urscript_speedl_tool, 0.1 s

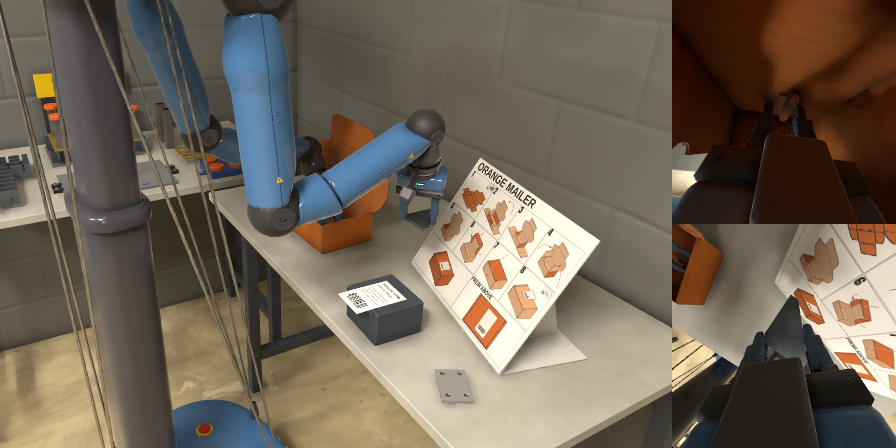R 191 535 1135, 7 94 32, 97 1 -25, 52. L 14 702 1392, 34 78 -53, 84 0 54, 30. Base. Camera 725, 1 44 90, 100 -3 0

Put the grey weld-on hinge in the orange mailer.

speedl(in_tool([0.105, -0.214, 0.096, 0.01, 0.02, 0.41]), a=5) # right
rq_move(140) # right
speedl(in_tool([-0.112, -0.002, -0.139, 0.00, 0.00, 0.00]), a=5) # left
rq_move(173) # left
set_base([0.000, 0.000, 0.00])
